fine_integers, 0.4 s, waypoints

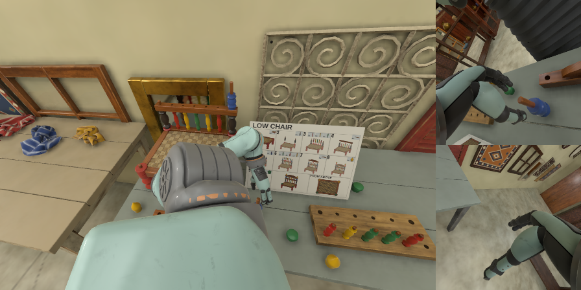R 534 -212 399, -1 0 -100, 100 0 -1, 81, tips 13 -10 103, 18 89 104, 3 90 105. L 194 394 147, 0 0 -100, -28 96 0, 50, tips 13 -8 105, 20 -70 105, 6 -70 106. Base. Head 81 43. Camera 42 83 711, 6 72 -69, 99 -15 -7
53444,-21178,39865,-22210,-22139,105,8060,1261,-1033,10330,1783,8898,10428,339,8962,10529,19432,39362,14700,-4513,31059,51,5011,1271,-756,10459,2003,-7017,10524,553,-7036,10564,0,0,0,14168,7509

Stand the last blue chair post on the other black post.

53437,-21160,39858,-22210,-22139,105,8060,1258,-1031,10331,1784,8896,10429,337,8961,10529,19376,39161,6356,-4435,31140,-84,5080,1286,-661,10452,2000,-7037,10524,549,-7047,10562,-22,4,1,14159,7510
